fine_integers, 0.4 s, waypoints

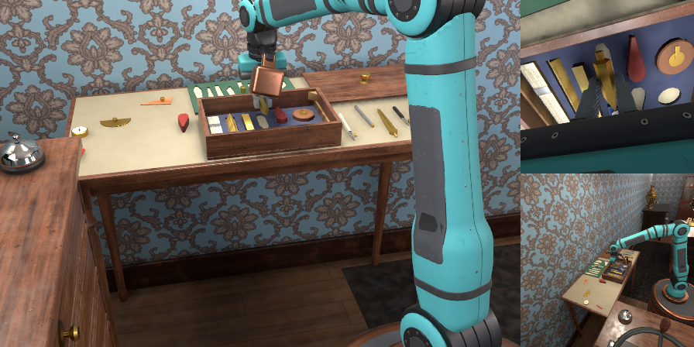R 738 -9 66, 0 0 -100, -34 -94 0, 21. Camera -411 651 688, 74 -42 -53, -50 -87 -2
73799,-888,6571,30943,-5348,-33,2142

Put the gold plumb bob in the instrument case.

73786,-876,4457,30942,-5359,-34,1811
